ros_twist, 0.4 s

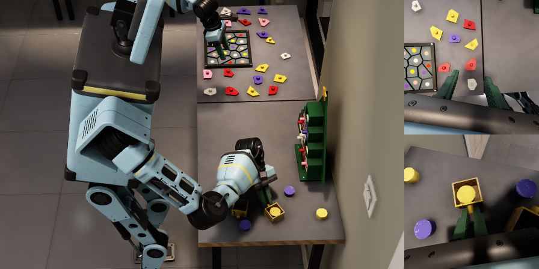R 471 -190 20, 29 -50 -82, -86 -51 0, 10. L 347 398 202, 33 -9 -94, -25 -97 0, 51. Base. Camera 283 -1342 1639, -1 67 -74, 100 -1 -3

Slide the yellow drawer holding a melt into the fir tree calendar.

right_twist: {linear: {x: 0.002, y: 0.012, z: 0.108}, angular: {x: 0.00, y: 0.00, z: 0.04}}
right_gripper: {position: 0.007}
left_twist: {linear: {x: 0.000, y: 0.000, z: 0.000}, angular: {x: 0.00, y: 0.00, z: 0.00}}
left_gripper: {position: 0.051}
cmd_vel: {linear: {x: 0.000, y: 0.000}, angular: {z: 0.000}}
